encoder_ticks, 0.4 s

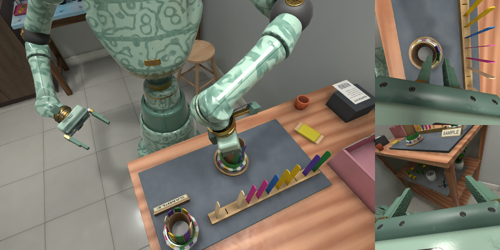R joints -22 41 -7 98 -70 50 -115, 324 -241 847, 50 80 -33, 83 -55 -6, 110. L joints 87 27 -104 83 -144 110 112, 513 226 952, 3 39 -92, 100 -4 1, 22. Torso joints 402. Base. Camera 803 70 1495, -59 4 -81, 12 99 -4
1801,2514,1963,3165,1248,2614,745,110,3034,2357,864,2990,410,3299,3318,22,402,0,0,2048

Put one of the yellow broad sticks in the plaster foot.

1802,2514,1963,3164,1248,2614,746,110,3098,2413,843,3061,414,3263,3176,22,402,0,0,2048
